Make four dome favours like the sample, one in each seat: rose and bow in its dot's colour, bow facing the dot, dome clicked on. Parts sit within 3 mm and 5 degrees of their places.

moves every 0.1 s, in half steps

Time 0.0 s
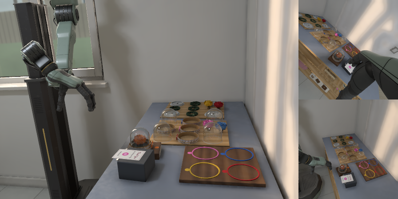C515 R419571503500600500600500494115t519487648i527625649m505626650r484626645e386554575

hold
B503500495
B509500483
B517500468
R502500499 B522499458
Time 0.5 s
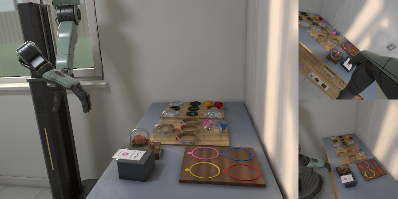C515 R416571500500600500599500489115t519487648i527625649m505626650r484626645e386554574

B522499457
B518499465
B511500480
hold
hold
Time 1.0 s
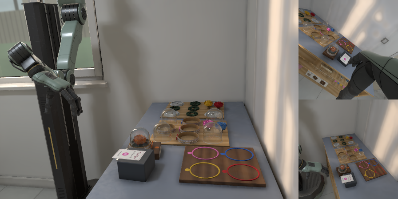C515 R409571494500600500598500479115t519487648i527625649m505626650r484626645e387554571

R500500502
hold
hold
hold
hold
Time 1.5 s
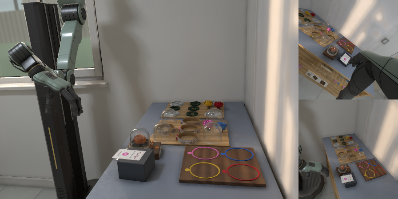C515 R409571494500600500598500479115t519487648i527625649m505626650r484626645e387554571

R500498502
hold
hold
Rm500499500
Ri498500500m500486501r500492501
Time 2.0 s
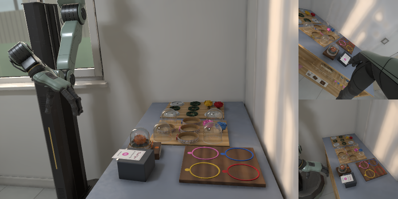C515 R409571495500600500598500479115t519487648i527625649m505625650r484626645e387554571

Ri495500500m501449484r500462497
Ri493500499m502433456r502429468
Rm502449447r502437444
Rm502479462r504467442
Rr501493466
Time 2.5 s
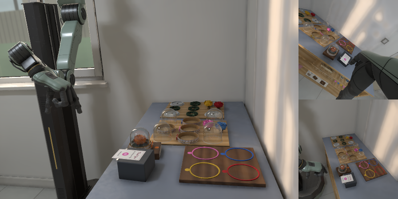C515 R409571495500600500598500479083t519487647i520625648m507553598r486549593e387554571

Rm500498492
Rm500500495
R505500505496500499500t500502501i500491502
R515500516488498499500t500506501i500487502
R531498533482498498500t500509501i500486501
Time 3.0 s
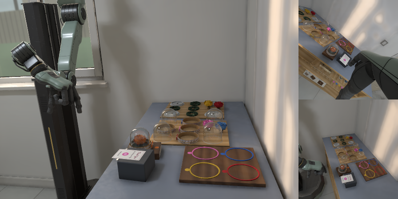C515 R411571497501600494598498480074t520490648i520614650m508553590r486548580e388556574

R551498552486496497500t500511501i500489500
R566498566492494498500t500509501i500490500
R575498570496494499500t500506499i500490495
R578498573500494498500t500505498i500489489
R578496575501494496500t500507499i501490484
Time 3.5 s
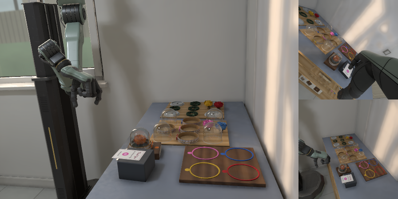C515 R431570515503599488599495485051t520504649i520595642m508553590r486548580e395566588

R578496575501494496500t500508499i502491486
R580496576503492497500t500509495i502492492
R580496576503492497500t501510488i502491497
R578498573505494497500t502511482i501494499
R578498573504494499500t502510485i501495499
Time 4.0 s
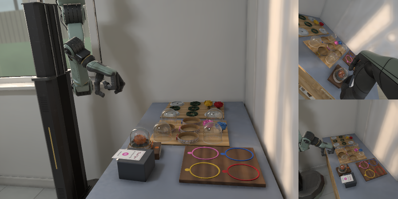C515 R453569536505599490599494490028t522521634i523582630m508553590r486548580e402571600

R578496573504494499500t501510492i500497500
R578496573506494500500t500510497
R581496572508494500500t500508499
R581498572508492502500t500500499i501495499m500500499r500500499
R580498574508492502500t500497500i500499500
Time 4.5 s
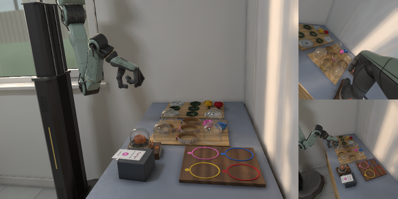C515 R475568557503600495600496496016t522530628i524578630m508553589r486548580e410572607

R580496574506494501500t500500501
R580496574505494503500t500502500i500499499
R578496573505494503500t501511497i502490496m500500497r500500497
R580496574503494503500t500502500i500501500m500500501r501500500
R581496572502494500500
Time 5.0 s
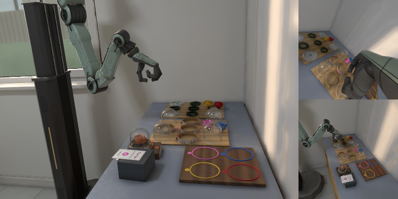C515 R495567575500600499600500501007t523536627i524573628m508552588r486548578e420571611

R578496573502494499500m500500502r500500502
R578496573502494499500
R580494574500494498500
R580496574500494498500
R580496574500494498500
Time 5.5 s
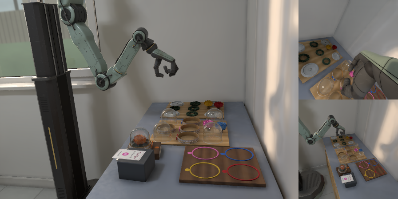C515 R517566596499600500600501507014t522533629i523579630m508553590r486548580e432568616

R578496573500494498500
R578496573500494498500
R580496574500494498500
R580496574500494498500
R580496574500494498500
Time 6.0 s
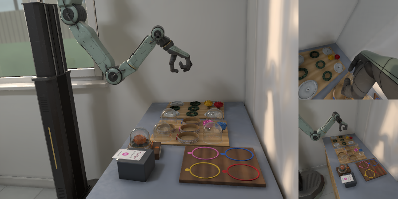C515 R542565619499600500599501514014t522533629i523579630m508553590r486548580e446562623

R580496574500492498500
R581496572500494498500
R581496572501494496500
R581496572501494496500
R580494574500494498500
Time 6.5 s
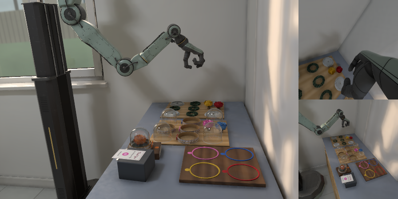C515 R564564640499600500598501520014t522533629i523579630m508553590r486548580e461552631

R580494574500494498500
R581496572500494498500
R579496570501494496500
R576496567501494496500
R571496563
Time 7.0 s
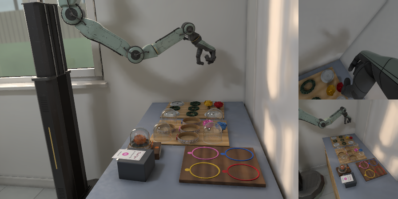C515 R585563661499600500597501526014t522533629i523579630m508553590r486548580e476536640

R564494557499496498500
R560496550499496498500
R550496539501496496500
R536498528
R521498516
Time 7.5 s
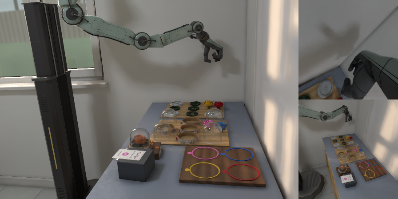C515 R598563673499600500596501529014t522533629i523579630m508552590r486548580e486518647

R510498502500500498500
hold
hold
hold
hold
hold
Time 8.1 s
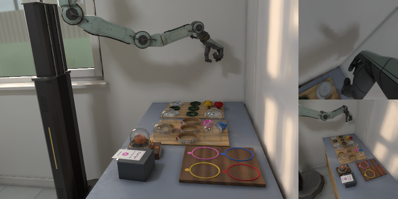C515 R599563673500600500596500529014t522533629i523579630m508552590r486548580e487517648

R500506500
R500514500e500516500
R500524500e500530500
R500534500e500538500
R500542500e500540500
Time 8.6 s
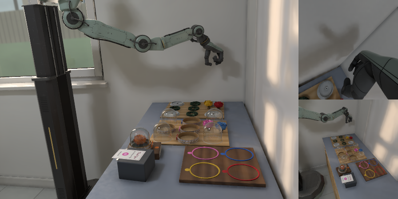C515 R599568673500600500596500529014t522533629i523579630m508552590r486548580e487522648

R500550500e498542500
R500550498e498542500
R500544498e500542500
R500540500e500542500
R500538500e500542500
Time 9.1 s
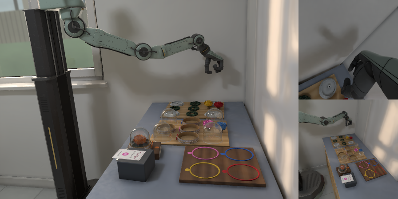C515 R599581673500600500596500529014t522533629i523579630m508552590r486548580e487534647

R500540500e500542500
R500542500e500542500
R500542500e500542500
R500542500e500542500
R500542500e500542500
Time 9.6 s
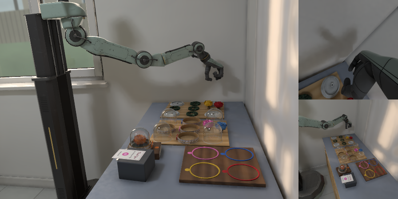C515 R599593673500600500596500529014t522533629i523579630m508552590r486548580e487546647

R500542500e500542500
R498542500e500542500
R498538500e500540500
R500536500e500538500
R500538500e500538500
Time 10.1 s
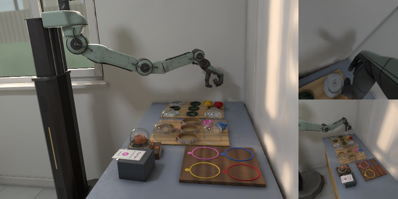C515 R599604673500600500596500529014t522533629i523579630m508552590r486548580e487557647

R500538500e500538500
R500538500e500538500
R500536500e500538500
R500536500e500538500
R500536500e500538500
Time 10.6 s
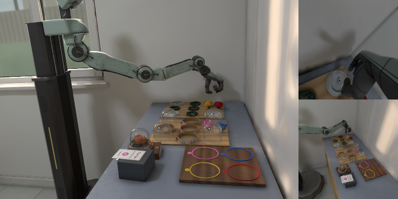C515 R599616673500600500596500529014t522533629i523579630m508552590r486548580e487567648

R500532500e500538500
R500524500e502534500
R500512500e502520500
hold
hold
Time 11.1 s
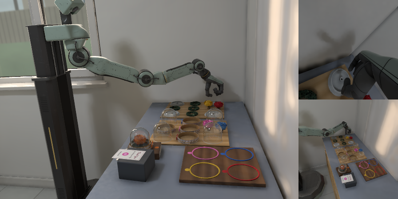C515 R599620673500600500596500529014t522533629i523579630m508552590r486548580e487574648

hold
hold
R500516500
R500530502
R500544502
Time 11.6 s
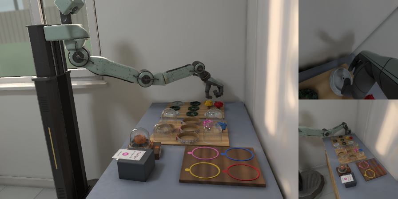C515 R599624673500600500596500529014t522533629i523579630m508552590r486548580e487575648

R500550500
R498544500
R498532500
R500518500
hold
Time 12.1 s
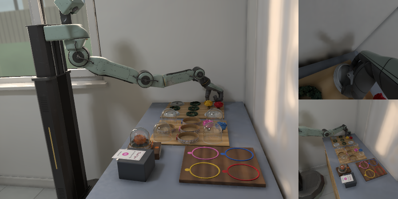C515 R599632673500600500596500529014t522533629i523579630m508552590r486548580e486576648

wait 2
Rt501502500i500499501
Rt500505500i500496501
hold
Ri501495500
Rt500502500i501494500
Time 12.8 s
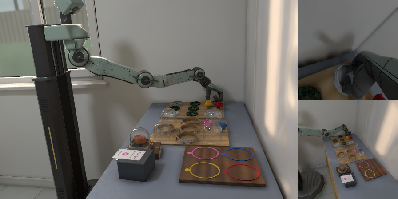C515 R599632673501600500596499529007t522538629i524575631m508552590r486548580e486576648

hold
Rt500497500i500495500
Ri500495500
Rt500498500i500499500
Rt500502499i500499499m500500499r500500499
Rt501504498i501498498m500500496r500500496
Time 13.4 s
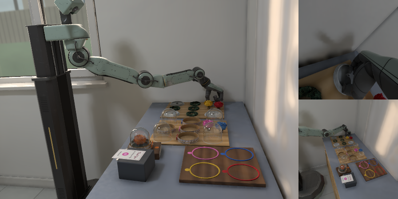C515 R599633673501600500596499529005t522536629i524569630m508552589r486548580e486576648

hold
Rt500503499i500497499m500500496r500500496
Rm500500496r500500497
R498502500m500500496r500500497
R498490500m500500496r500501497
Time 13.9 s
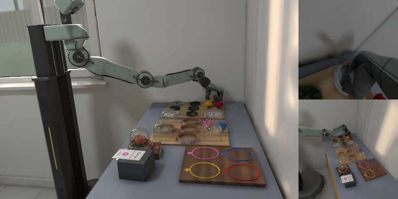C515 R599633673500600500596500529003t522539628i525568630m508553583r486549574e486576648

R498474500m500500496r500501497
R500456500t501504500i501496499r500501497
R500446500m500501498r500501498
R500442498
R499444496
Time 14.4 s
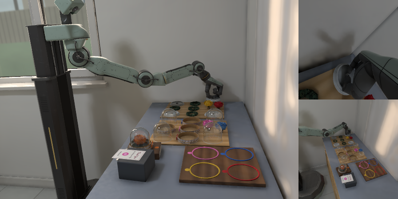C515 R599621673500600500596500529002t522539629i525568631m508553578r486550570e487575648

R498446491
R496448484
R492452473
R489460462
R486474449500508500500
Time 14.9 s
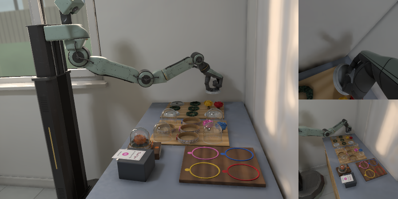C515 R597608667500600500596500529002t522539629i525568631m508554578r486550570e487575645

R483484436500516500500
R477494420500518502500
R473498404500516502500
R470500398500516502500
R471500396500516502500
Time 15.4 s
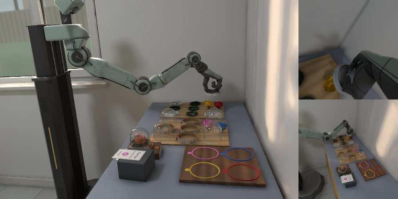C515 R591605647501600500599500515002t522539629i525568631m508554578r486550570e483584635

R472500398500516502500
R472502398500516500500
R472500398500516500500
R470500398500516502500
R470500398500516502500
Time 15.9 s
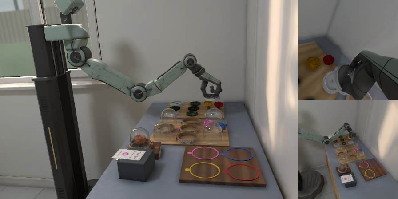C515 R582605616501600500600499498002t522539629i525568631m508554578r486550570e478591622

R470500398500516502500
R472500398500518502500
R472500398498518500500
R470500398498516500500
R470500398500516502500
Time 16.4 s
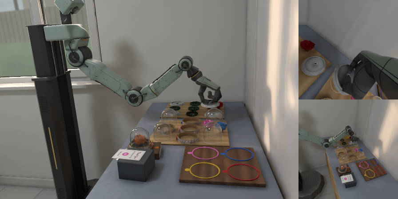C515 R574605587501600500598500482002t522539629i525568631m508554578r486550570e473593610

R472500398500516502500
R472500398500516500500
R470498400498516500500
R470498400498516500500
R472500398500516500500
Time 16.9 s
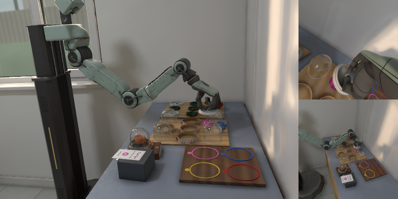C515 R567605562500600500595500468002t522539629i525568631m508554578r486550570e469591597

R472500398500516500500
R470498398498516500500
R470500398498516500500
R472498400498516500500
R472498400500516500500
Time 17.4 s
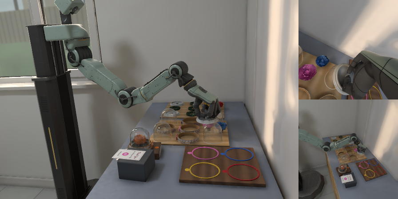C515 R558605533500600500589500454002t522539629i525568631m508554578r486550570e466586584

R470500398500518500500
R472500400498518500500
R475506417498516500500
R481514435498516500500
R486528449498510500500
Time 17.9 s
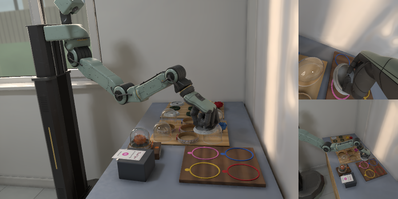C515 R550607506500600501579501439002t522539629i525568631m508554578r486550570e463578574

R489542460t501504498r500501499
R492554473
R496558484
R500552494
R500538500
